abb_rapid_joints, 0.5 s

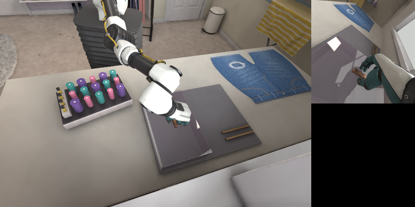R joints 53 66 40 76 -87 -64, 420 -709 108, 0 0 -100, 94 35 0, 27, tips 15 26 125, 23 68 125, 6 68 125, -10 40 66, -22 39 59. Torso joints 226. Base. Camera 326 -1002 621, 2 58 -82, 99 8 8
MoveAbsJ [52.9,66.1,39.7,75.6,-87.1,-63.8], vmax, fine, tool0;
g_MoveTo 27.4;
Set_thumb [14.8,25.9,124.5];
Set_index [23.4,68.3,125.3];
Set_middle [6.2,68.2,125.5];
Set_ring [-9.9,40.4,65.6];
Set_little [-21.6,39.2,59.4];
Set_torso [225.7];
Set_base [0.0,0.0,0.0];

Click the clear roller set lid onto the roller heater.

MoveAbsJ [52.2,65.8,39.4,75.9,-86.2,-64.3], vmax, fine, tool0;
g_MoveTo 0.0;
Set_thumb [14.9,37.1,124.6];
Set_index [23.4,58.7,125.4];
Set_middle [6.1,58.7,125.6];
Set_ring [-9.9,40.4,64.9];
Set_little [-21.1,39.0,60.2];
